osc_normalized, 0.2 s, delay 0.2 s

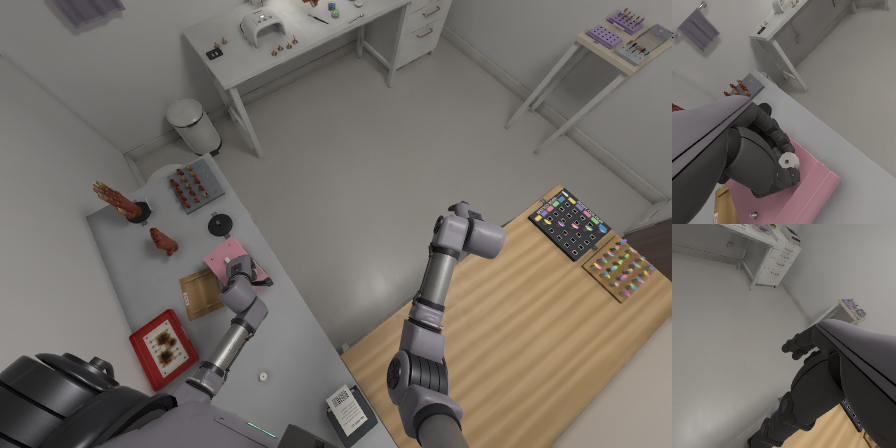R 597 -185 315, 0 0 -100, 100 0 0, 96, tips 15 -12 123, 26 105 124, 5 106 125, -16 106 122, -40 102 103. L 271 357 133, -1 0 -100, -70 -71 1, 16, tips 15 -30 125, 22 -60 126, 5 -60 125, -12 -42 56, -28 -39 51. Base. Camera 212 21 1052, 34 14 -93, 38 -93 0

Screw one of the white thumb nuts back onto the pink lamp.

[0.000, 0.000, 0.000, 0.000, 0.000, 0.000, -1.00, 0.000, 0.000, 0.000, 0.000, 0.000, 0.000, 0.000, 0.000, 0.000, 0.000, 0.000, 0.000, 0.000, 0.000, 0.000, -0.002, -0.003, 0.000, 0.009, 0.006, -0.456, 0.98, 0.000, 0.000, 0.000, 0.000, 0.000, 0.000, 0.000, 0.000, 0.000, 0.000, 0.000, 0.000, 0.000, 0.000, 0.000, 0.000, 0.000, 0.000]
